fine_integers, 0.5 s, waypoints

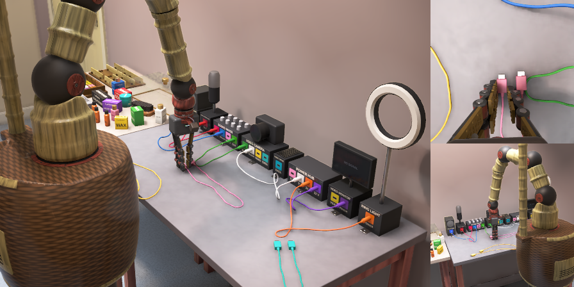R 501 147 823, 0 0 -100, 99 -15 -1, 17. Base. Camera -467 -1245 1697, 56 71 -43, 78 -62 0
50104,14727,82295,-23753,-20458,11,1709,0,0,0

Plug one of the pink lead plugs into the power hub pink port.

50246,13810,86051,-24320,-19815,53,26,19,-5,-6
